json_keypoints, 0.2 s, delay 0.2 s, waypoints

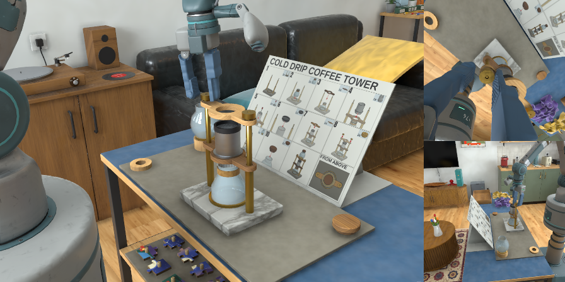R 503 162 261, 6 -7 -100, 56 -83 9, 36. Base. Camera 44 -644 542, 45 80 -39, 86 -50 -4
{"arm": {"points": [495.9, 170.6, 380.0, 486.8, 185.8, 258.0, 518.3, 139.2, 263.0]}, "base": [0.0, 0.0, 0.000]}

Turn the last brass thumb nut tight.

{"arm": {"points": [496.1, 171.1, 379.8, 486.9, 185.0, 257.9, 517.7, 140.1, 262.7]}, "base": [0.3, 0.5, 0.000]}
